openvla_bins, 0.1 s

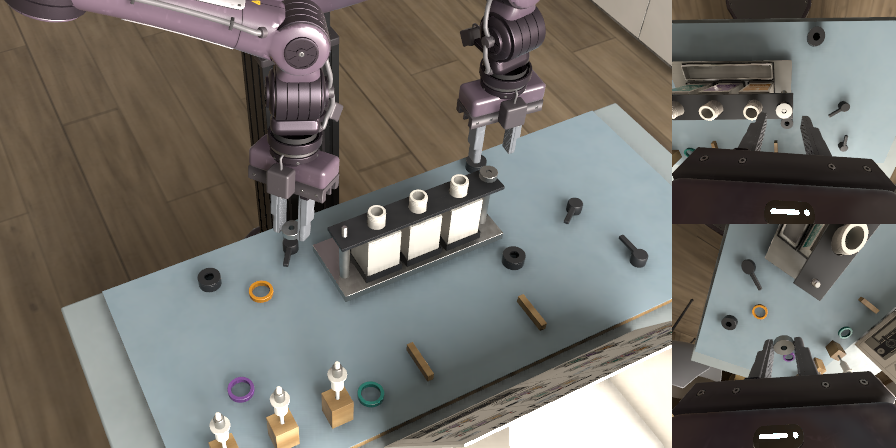R -60 3 1215, -6 79 61, 89 31 -32, 27. L 229 -111 1304, 1 67 75, 93 -27 23, 45. Base. Camera 1933, -1 -67 -74

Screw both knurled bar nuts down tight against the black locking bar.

142 119 128 125 113 114 36 128 128 128 128 128 128 105 128 128 128
